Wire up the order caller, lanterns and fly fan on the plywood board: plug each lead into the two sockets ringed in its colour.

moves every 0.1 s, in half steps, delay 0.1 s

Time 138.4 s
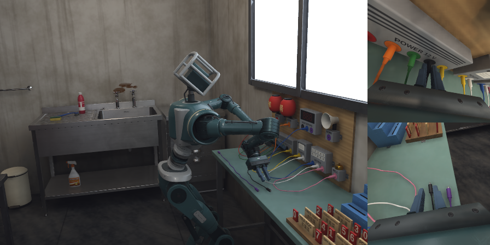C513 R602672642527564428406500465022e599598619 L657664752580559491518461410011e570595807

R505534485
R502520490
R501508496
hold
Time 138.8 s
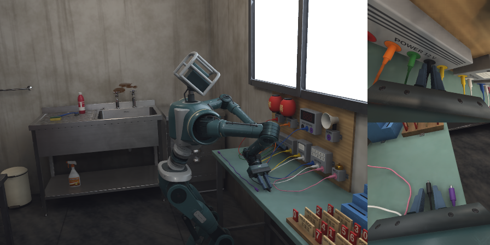C513 R603680639527564428406500465022e599602618 L657664752580559491518461410011e570595807

R500502500500500500478
hold
hold
hold
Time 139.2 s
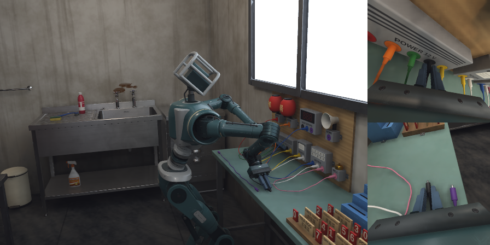C513 R603680639527564428406500465013e599602618 L657664752580559491518461410011e570595807

hold
hold
R499480504500496500500
R500456508500492500500
R506426520500486500500
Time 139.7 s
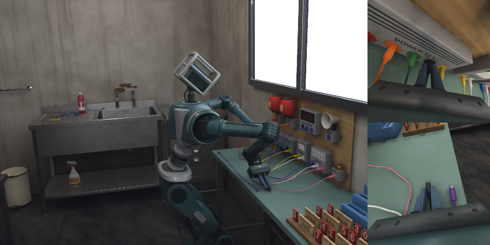C513 R603679639528564429407500463012e599601618 L657664752580559491518461410011e570595807

R510406533500478502500
R513400545500472502500e497430514
R518404553500468500500e496412530
R520408561498464500500e494400542
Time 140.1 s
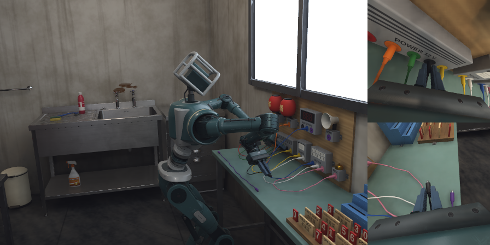C513 R605661646538565434414500449012e597589618 L657664752580559491518461410011e570595807

R521414567498462500500e487408542
R525424570500464500500e484428531
R526430573500462500500e482444521
R530438573500462500500e485458515
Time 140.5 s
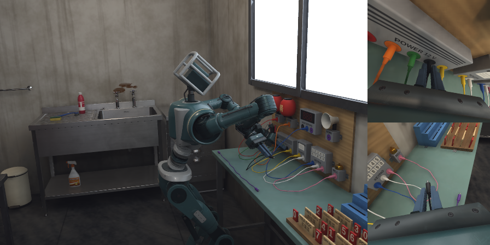C513 R610642660555564447431500428012e595570626 L657664752580559491518461410011e570595807

R534442574500462500500
R539446573500462500500
R541452571500462500500
R547456573500460500500
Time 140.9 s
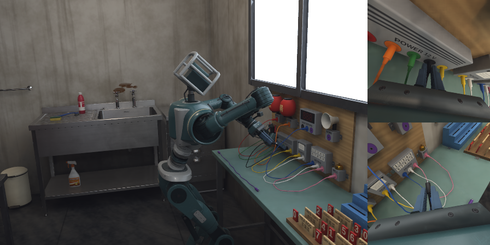C513 R617629676568564465454499411012e592562629 L657664752580559491518461410011e570595807

R551464569500460500500
R558470567502462500500e504510493
R567476564502462500500
R577484562500462500500
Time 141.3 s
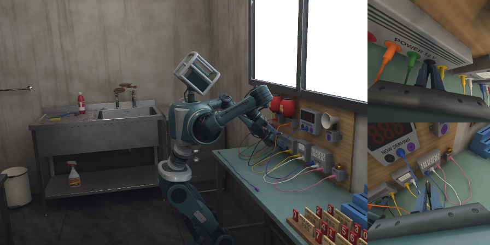C513 R628621691575565486482500402012e591561628 L657664752580559491518461410011e570595807

R586490560500462500500
R595498554500464500500
R595502543500470500500
R580504530500478500500
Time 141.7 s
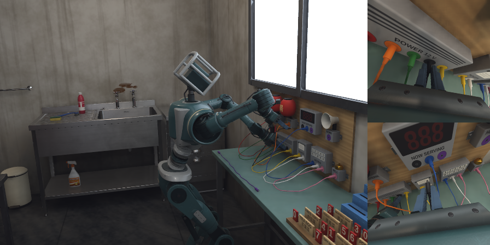C513 R647618704576565507509500400012e594566628 L657664752580559491518461410011e570595807

R560506518500486498500
R531504508
R510502502
hold
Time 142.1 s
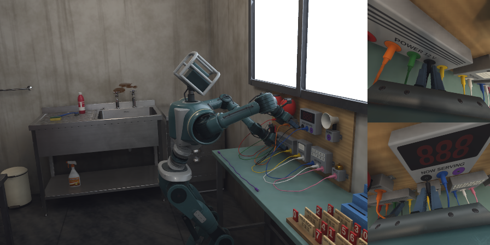C513 R660619709575564515520499402012e597570630 L657664752580559491518461410011e570595807

hold
hold
hold
R504500501502500502500
R507500504
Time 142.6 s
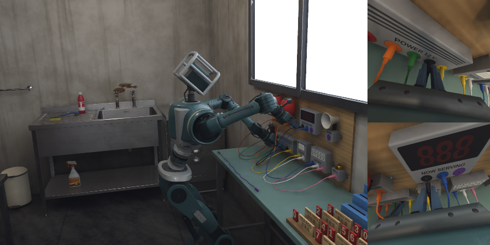C513 R660619709575564515520500402012e597570630 L657664752580559491518461410011e570595807

R509500504
R505500503
hold
R502500500
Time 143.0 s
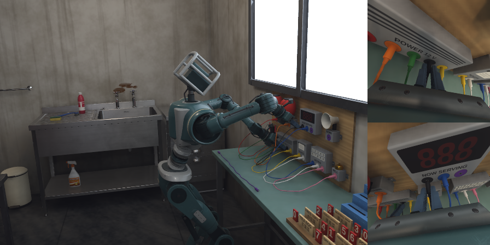C513 R662619709575565516520500402012e597570631 L657664752580559491518461410011e570595807

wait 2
R504500501
R506500501
R508500500
R510500500
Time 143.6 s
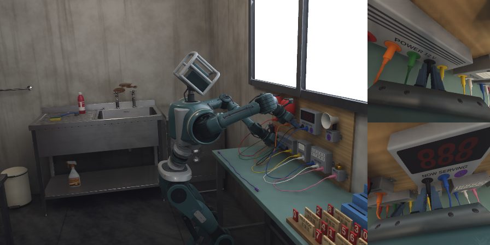C513 R662619709574565515520501402012e597570631 L657664752580559491518461410011e570595807

hold
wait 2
R512500500
R516500501499500496500
R520500500
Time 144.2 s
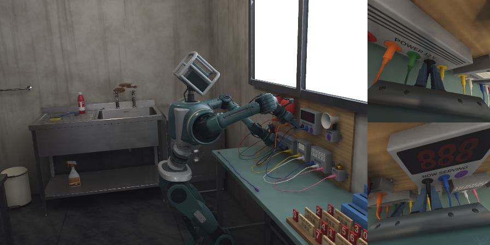C513 R662619709574565516520500402012e597571631 L657664752580559491518461410011e570595807

R524500501501502494500
R526500501
R524498501
R522498500501500496500
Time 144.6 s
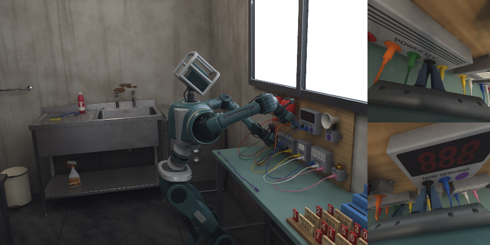C513 R664619710575564515520500402012e598571632 L657664752580559491518461410011e570595806

hold
hold
R518498500
R515498499
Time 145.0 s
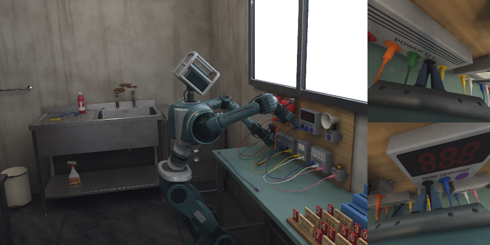C513 R664619710574565515520500402012e598571632 L657664752580559491519461410011e570595806

R512500500501500496500
R508502500
R502502500500502498500e497494504
R496500501500502500500
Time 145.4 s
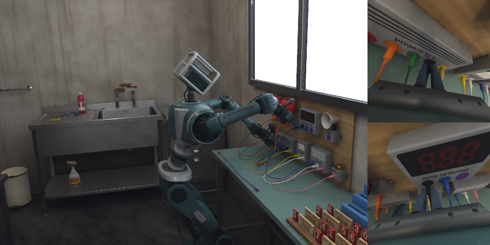C513 R664619710575564516520500402012e598571632 L657664752580559491518461410011e570595807

hold
hold
R498500502500498502512 L496500499502502502512
L498500500
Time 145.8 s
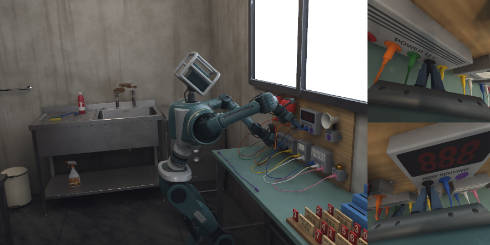C513 R664619710575565515519500402012e597570632 L657664752580559491518461410011e570595807

R500500500500500500500 L498502500500500500500
R498498498 L496500499
R484488497 L482490500
R469474494500502500500 L462476505
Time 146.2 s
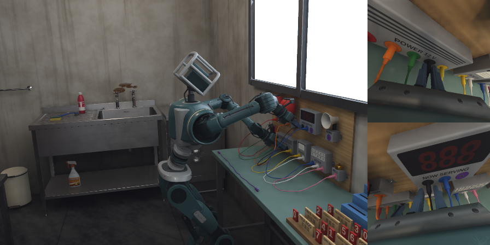C513 R663619710575565515520500402024e597570632 L657664752580559491518462409011e570595807

R452464486500512500500 L433456511500494500500
R443464478500522500497 L417448518500486500500
R440474472500530502500 L407454518502480502500
R438484465500534502500 L403458515504476503500e476468518
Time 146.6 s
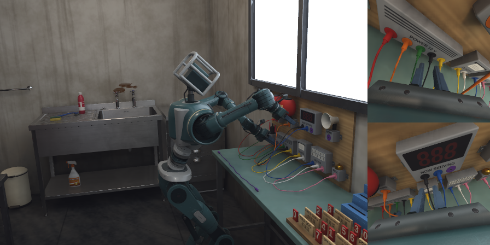C513 R654613707576565509512500401021e594565630 L644656754580559494522461410023e564590813

R435494458500536502500 L404468513505470505500e489466504
R434504452500536502500 L405474514507466505497
R436514451498536502500 L414482511509464508500
R438522451498534502500 L422490511509462508500
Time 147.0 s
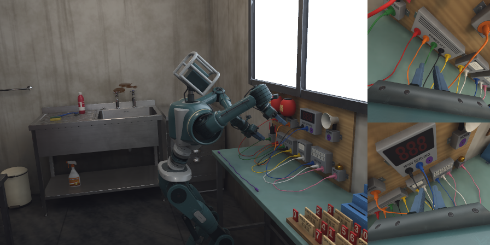C513 R638612697574566487483500401021e591560631 L621648758577562516544466417020e561583815

R443528450500534502500e495490505 L430494515508462510500
R445532450499534504500 L433498517508464510500
R443536450499534504500 L437500520508464510500
R445540450499534504500e500494508 L440504523508462512500
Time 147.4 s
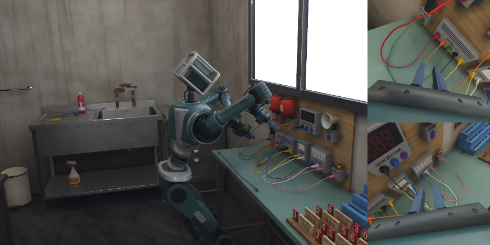C513 R626618686567567469459499409021e590558632 L606647761566565538567474430020e565582809

R447544451500534502500e495486513 L444506526508464512500e516490473
R447548451500534502500e500496512 L444508528506464511500e512480472
R449550451501534504500e509512506 L445508532506464511500e507478477
R449554451501534504500 L447510532506464511500e504476480
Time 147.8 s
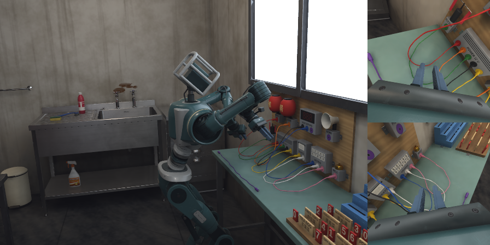C513 R614628675556568453438498422021e590557634 L594648766547568556585483450020e569580804

R448556453500534502500 L446514534504464511500e500472482
R448558453500534502500 L444516536504464511500e497470483
R450560453500534502500 L440516537504464511500e498478489
R450562453500534500500 L438518537504464509500e499500504
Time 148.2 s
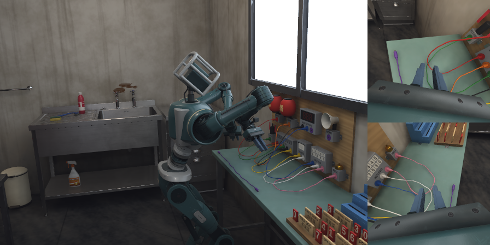C513 R603640665541570441420496440021e594562634 L582651774525569568596491474020e569574800

R452564454498534498500 L437524539504464509500e499518516
R454566452496534497500 L437532540504462509500
R457570449497534495500 L440538543505462507500
R462572447495532493500 L444544544505464505500
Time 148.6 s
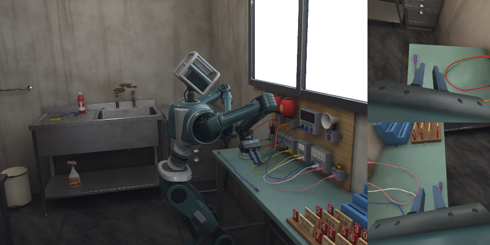C513 R593654654525568431407496463021e599571635 L568657782501567574600498501020e568577802

R474560456495524493500 L458542538505472505500
R482546466495518495500e510546490 L469536531504480503500
R491524482e505530487 L485520515502490500500
L495508505
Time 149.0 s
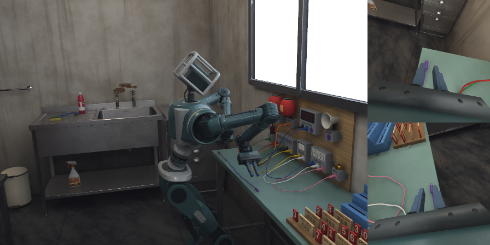C513 R588666646516564425402499479021e602582634 L560666790485565575598500519020e567584808

hold
L502500500500500500500
R500504498 L500504502
R501528486500504500500 L497528514
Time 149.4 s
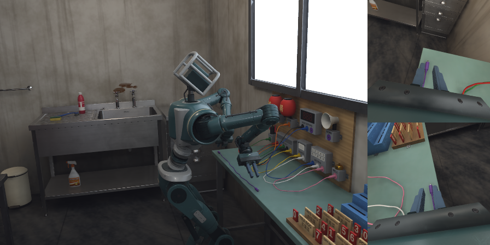C513 R588666646516564425402500479021e602584633 L560666790485564575598500520020e567585808

R501554476500506498500 L495552526
R503560474 L495558527500502500500
R504550478 L496550522
R503534484 L497534516
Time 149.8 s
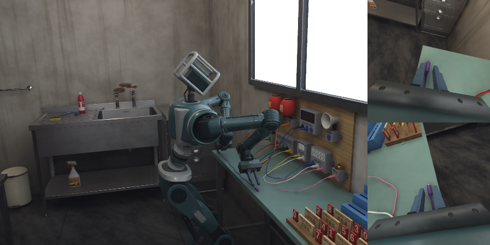C513 R588676641514564425402500482021e603590631 L559676795485564575598500519020e567591810

R502522490 L498522510
R501510496
hold
hold
R500502500500500500479 L500504500500500502479
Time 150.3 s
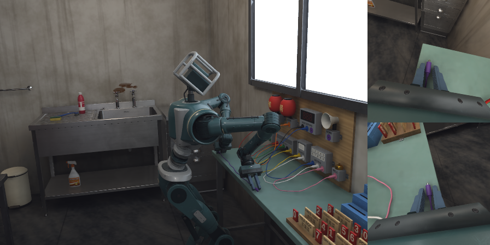C513 R588680639514564425402500482021e603593631 L558680797486564575598499519020e567594810

hold
hold
hold
hold
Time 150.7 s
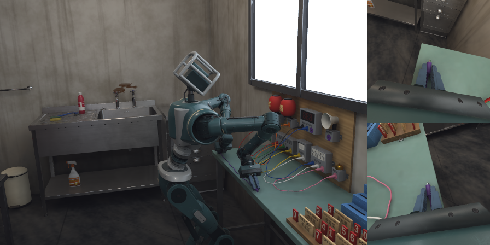C513 R588680639514564424402500482012e603594631 L559680797486564576598499519011e567594810

hold
hold
L494504501498498502500
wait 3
R500482508 L498484491
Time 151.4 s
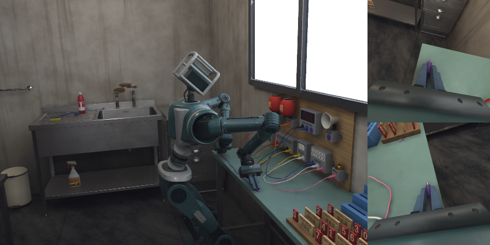C513 R588680639514564424402500482012e603594631 L559680797486564576598499519011e567594810

R501464516502498500500 L502462482498500502500
R504450519503494505500 L516430473498506500500
R509446514502492509500 L525408468498514502500e495428485
R516444513502488509500 L532400463498518502500e491422482
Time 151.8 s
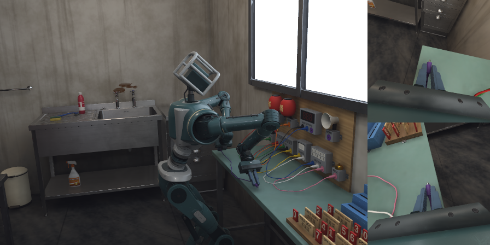C513 R589674642515565426402499479012e602589630 L560672793487565575598500518011e567588810

R520442514502486509500 L537402458498518500500
R524442513502484509500 L540406455498520500500
R531440510503482507500 L544406452498522498500e486414456
R535440509501480506500 L547414446500524498500e486412446
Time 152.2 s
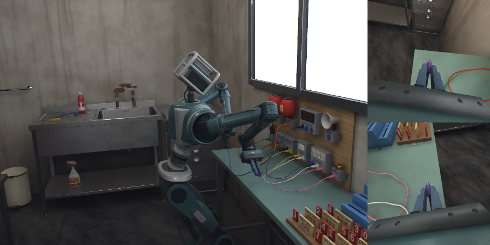C513 R593661645518568429405494469012e599578626 L568651784497567574600500504011e564573806

R539440508501478506500 L551418441499524496500e482416439
R546440507501476506500 L554424435499526496500e479428441
R548442505501474504500 L558428432499530494500e476432438
R553444502500472502500 L562438427497532493500e481450443
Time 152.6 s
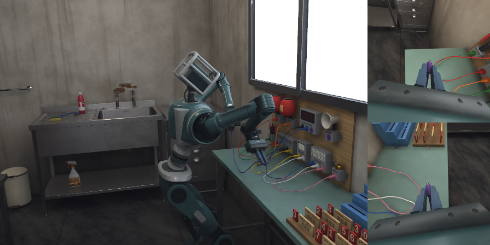C513 R601648647527570434412490454012e592569620 L578632772513567573599497485011e560555794

R558444503500470502500 L565442421497532493500e491468453
R561450502500468500500 L567450420496532491500e500484459
R563454500502466498500 L569454418496532491500e504490460
R564458498502466498500 L570458414496534491500e508494461
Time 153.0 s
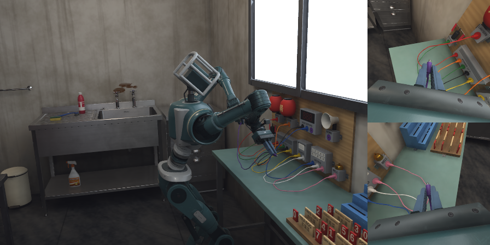C513 R613636647540570441424489436012e585564613 L592620755533567566592492463011e558547783

R564462498501466496500 L571464412494534489500e510500461
R566466499501464496500e473524452 L575470411492534488500e512504462
R564472498503464496500e478546447 L575476411492532490500e516508462
R564476496503464495500e480556447 L575482409492532490500
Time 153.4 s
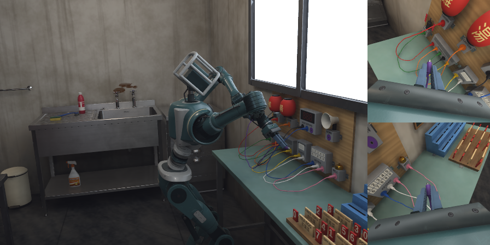C513 R627628647555570455443492418012e578565603 L607611737552566553580484442011e560546774

R564480496503464495500e483554454 L575488409492532490500e527526467
R564482498503466495500e481542464 L577494409490534490500e531534469
R564484498503466495500 L579500410490532490500
R565486501503464496500 L583506412490532490500
